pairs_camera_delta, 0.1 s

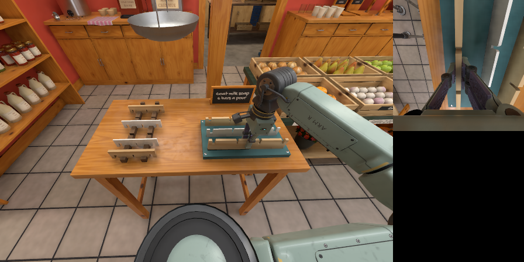R 193 43 551, -3 67 75, -3 -75 67, 9. Base. Head 0 48. Camera 495, 0 -67 -74

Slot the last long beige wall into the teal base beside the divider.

position x=+2 y=+3 z=+4 rotation rx=+0.0 ry=+0.7 rz=-0.7 grip=-9 | base forward=+0 left=+0 turn_left=+0.0
